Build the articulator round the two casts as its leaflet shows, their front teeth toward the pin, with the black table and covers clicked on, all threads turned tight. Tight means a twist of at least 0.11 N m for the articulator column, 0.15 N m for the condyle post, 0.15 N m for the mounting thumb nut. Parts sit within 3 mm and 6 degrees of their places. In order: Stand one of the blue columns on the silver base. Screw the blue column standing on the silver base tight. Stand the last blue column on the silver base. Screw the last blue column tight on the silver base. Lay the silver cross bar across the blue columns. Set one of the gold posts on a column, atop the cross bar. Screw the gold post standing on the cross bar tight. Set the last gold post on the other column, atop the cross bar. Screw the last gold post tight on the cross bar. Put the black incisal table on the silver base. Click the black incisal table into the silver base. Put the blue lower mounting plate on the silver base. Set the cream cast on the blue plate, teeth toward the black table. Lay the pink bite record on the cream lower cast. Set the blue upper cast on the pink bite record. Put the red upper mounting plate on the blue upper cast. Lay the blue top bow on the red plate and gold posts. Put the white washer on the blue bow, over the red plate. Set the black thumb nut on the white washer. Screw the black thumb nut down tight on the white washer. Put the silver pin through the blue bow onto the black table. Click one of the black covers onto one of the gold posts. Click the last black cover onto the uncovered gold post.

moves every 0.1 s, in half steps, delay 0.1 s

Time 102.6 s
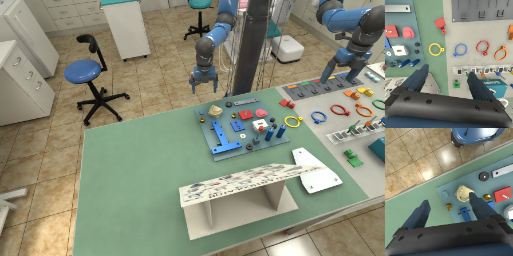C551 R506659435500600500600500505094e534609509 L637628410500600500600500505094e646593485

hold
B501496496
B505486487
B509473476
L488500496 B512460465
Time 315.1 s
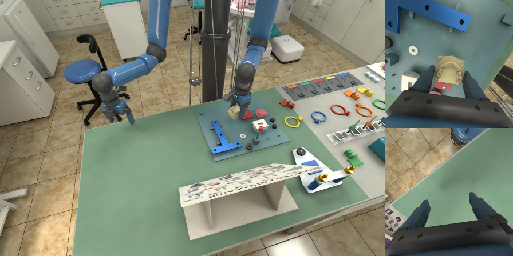C551 R406673399500600500599500486094e448623466 L552675410499600500469500595067e573629485

L601500425499562498500
L598498420499562498500
L596498417499562498500
L592498414499560498500
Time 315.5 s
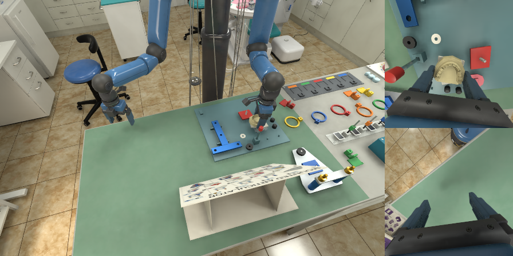C551 R406673398500600500599500486094e448623466 L571675395499600500510500599067e572629474

L589498411499560498500
L586498406499562498500
L582498404499562498500
L578496402499560498500
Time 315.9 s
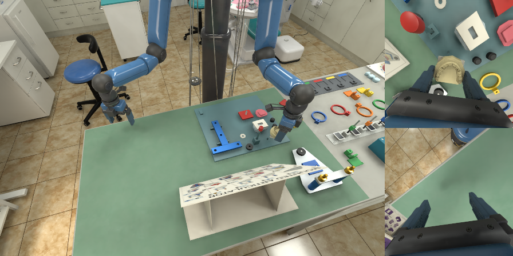C551 R406673398500600500599500486094e448623466 L594676374499600500559500581067e579624449

L576496399499560498500
L569496399499558498500
L562496403497554499500
L548498418497546499500
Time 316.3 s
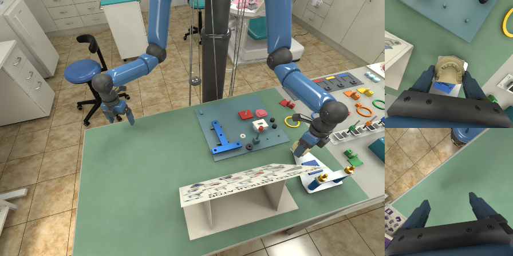C551 R406673398500600500599500486094e448623466 L608676355500600501586500552067e586615431

L536502436500534500500
L520510462500520500500
L507514485497508499500
L499512498
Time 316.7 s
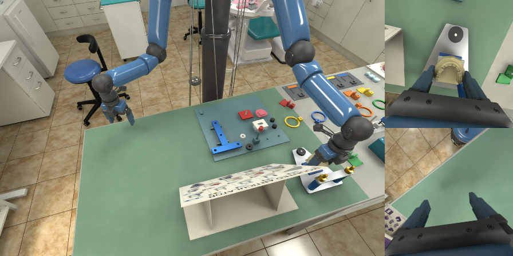C551 R406673398500600500599500486094e448623466 L617678341500600501596500527067e593599414

hold
hold
hold
L499506498
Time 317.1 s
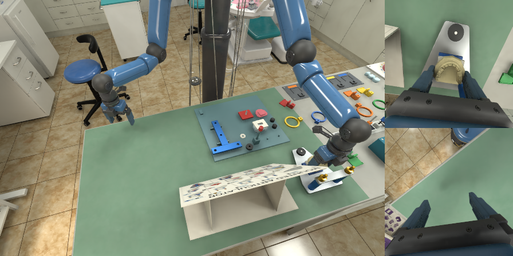C551 R406673399500600500599500486094e448623466 L617679341500600499596500527067e593599414

L497512499
L497508499
hold
L500502500
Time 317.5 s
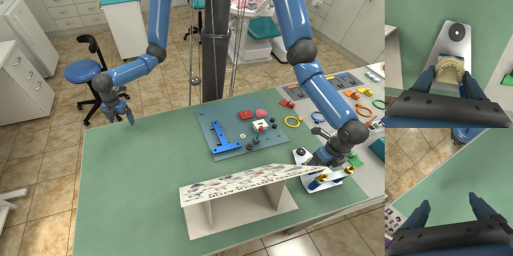C551 R406673398500600500599500486094e448623466 L616681340500600500596500527067e593598413

L501506502
L501508502
L500508500
hold
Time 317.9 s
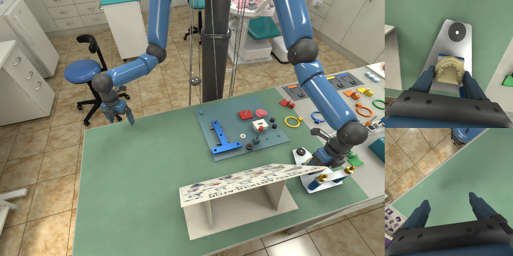C551 R406673398500600500599500486094e448623466 L617683340500600500596500527067e594596412

hold
L500502500502500499510
L500502500502500499509
hold
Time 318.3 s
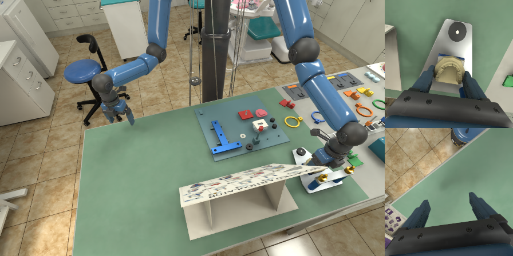C551 R406673399500600500599500486094e448623466 L617683340500600500596500527067e594595411

hold
hold
hold
hold
hold
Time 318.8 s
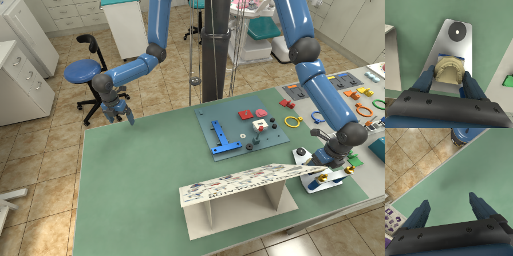C551 R406673399500600500599500486094e448623466 L617683340500600500596500527071e594595411

L500498500
L498484501
L499468503
L501452502
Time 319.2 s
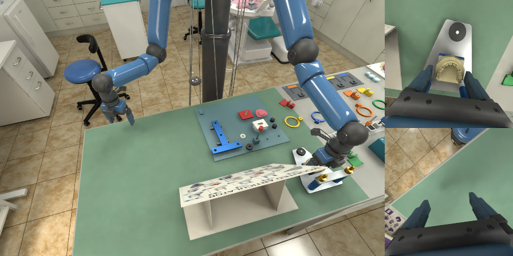C551 R406673398500600500599500486094e448623466 L616679340500600500596500527076e593598413

L499446503500500500467
L497464507
L491488518
L479498546501498502500
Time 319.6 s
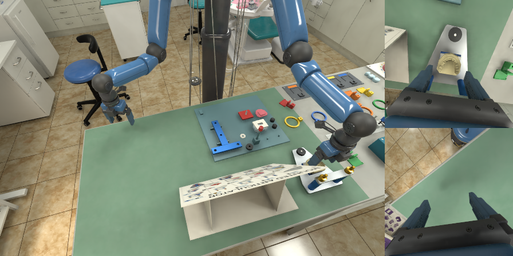C551 R406673398500600500599500486094e448623466 L616672342500600500596500527075e591603418

L466500574
L456500598500496500500
L451500612500496500500
L447502617500496500500
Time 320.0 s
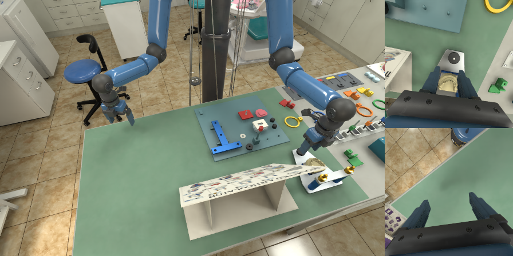C551 R406673398500600500599500486094e448623466 L607671362500600499596500529043e584619439

L447502617501494502500
L449502616503494501500
L448502614503496501500
L448502614501496502500
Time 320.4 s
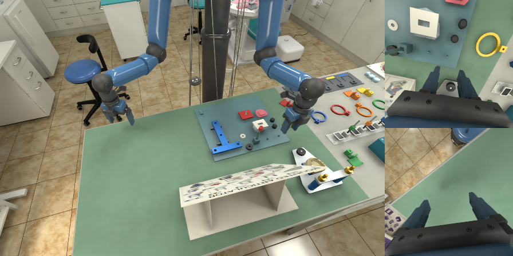C551 R406673398500600500599500486094e448623466 L595671388500600500594500533043e576628464

L449502616500496500500
L449502616500496500500
L450504607501496502500
L462520585503496501500
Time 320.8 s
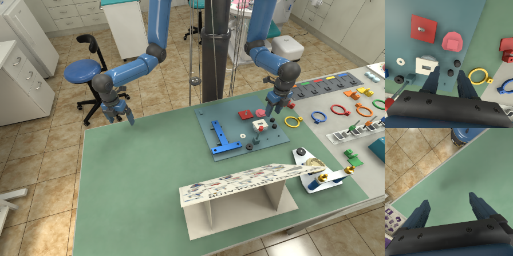C551 R406673399500600500599500486094e448623466 L583672412500600499593500536043e570628490

L473538560
L487538531501498502500
L495528511
L498514501
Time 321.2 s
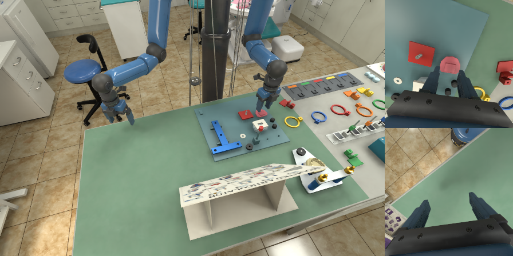C551 R406673399500600500599500486094e448623466 L579679421500600500593500537043e569627500

hold
hold
L504514499
L507526500
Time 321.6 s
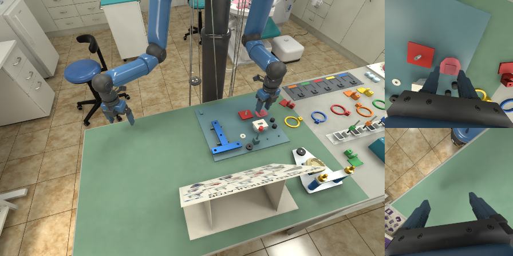C551 R406673398500600500599500486094e448623466 L579680421500600500593500537043e569627500

L506526501
L503520501
L500512500
L500508500
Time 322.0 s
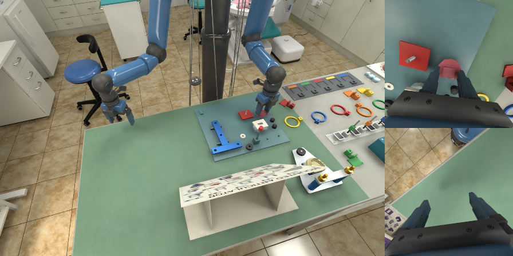C551 R406673398500600500599500486094e448623466 L580686421500600500593500537043e569627500

L500504500
hold
hold
L500500500500500500483
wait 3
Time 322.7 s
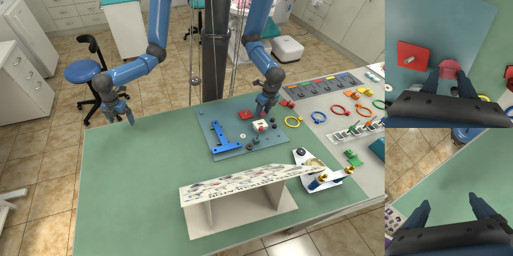C551 R406673398500600500599500486094e448623466 L580686421500600500593500537036e569627500

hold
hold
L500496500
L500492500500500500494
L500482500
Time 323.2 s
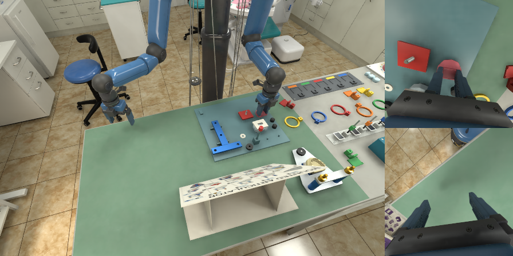C551 R406673398500600500599500486094e448623466 L580686421500600500593500537030e569627500

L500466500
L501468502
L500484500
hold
